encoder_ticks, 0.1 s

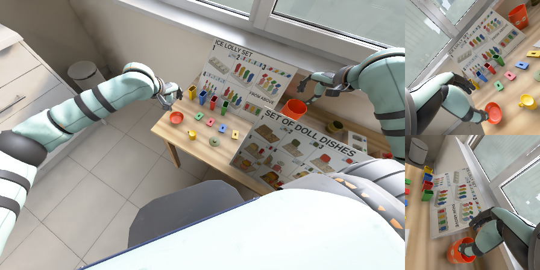R joints -20 59 42 127 92 -97 48, 332 -492 273, 0 0 -100, 98 -18 0, 41, tips 13 12 104, 18 66 105, 3 67 105. L joints 69 28 -61 95 71 -73 51, 496 -61 201, -1 -4 -100, -68 74 -2, 50, tips 13 -8 105, 18 -71 106, 3 -71 105. Torso joints 254. Base. Camera 116 -25 650, 42 -18 -89, -33 -94 4
1824,2715,2526,3496,3093,944,2600,41,13,12,104,18,66,105,3,67,105,2830,2365,1353,3127,2850,1218,2632,50,13,-8,105,18,-71,106,3,-71,105,254,0,0,2048

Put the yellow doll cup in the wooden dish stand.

1825,2715,2525,3496,3093,944,2600,41,13,13,104,18,66,105,3,67,105,2799,2338,1325,3078,2885,1309,2418,50,13,-7,105,18,-71,106,3,-70,105,254,0,0,2048
